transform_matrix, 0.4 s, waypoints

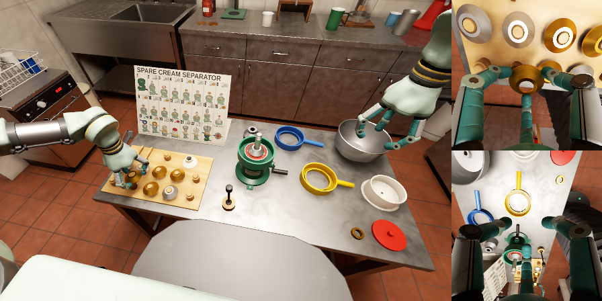R 502 -298 1070, 0 0 -100, -89 45 0, 54, tips 0 -35 147, 30 17 147, -30 17 146. L 391 402 846, 0 0 -100, 59 -81 0, 53, tips 0 34 147, 30 -18 147, -30 -18 146. Base. Head 11 50. Camera 100 16 1412, 63 12 -77, 19 -98 0
right matrix: -0.450 -0.893 0.003 0.502 -0.893 0.450 0.001 -0.298 -0.002 -0.002 -1.000 1.070; gripper: 0.054; thumb: 0.000 -0.035 0.147; index: 0.030 0.017 0.147; middle: -0.030 0.017 0.146
left matrix: 0.808 0.589 0.002 0.391 0.589 -0.808 0.001 0.402 0.002 0.001 -1.000 0.846; gripper: 0.053; thumb: 0.000 0.034 0.147; index: 0.030 -0.018 0.147; middle: -0.030 -0.018 0.146
base: 0.000 0.000 0.000
head: 0.187 0.874

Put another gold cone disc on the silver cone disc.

right matrix: -0.450 -0.893 0.003 0.503 -0.893 0.450 0.002 -0.299 -0.003 -0.002 -1.000 1.070
left matrix: 0.809 0.588 0.001 0.439 0.588 -0.809 0.000 0.274 0.001 0.000 -1.000 0.938; gripper: 0.038; thumb: 0.000 0.029 0.145; index: 0.024 -0.014 0.144; middle: -0.023 -0.014 0.144
